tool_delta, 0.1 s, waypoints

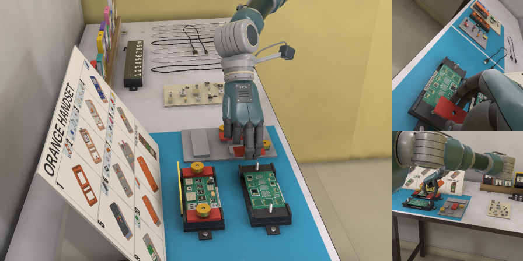R 96 539 771, 0 100 0, 8 0 -100, 25, tips 15 27 124, 23 67 125, 6 67 125, -10 41 59, -21 41 53. Base. Camera 616, -1 54 84, 100 2 0

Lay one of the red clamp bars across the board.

R508571500500499501486t501506499i500497499m500497499r500500501l501499501 B500500500
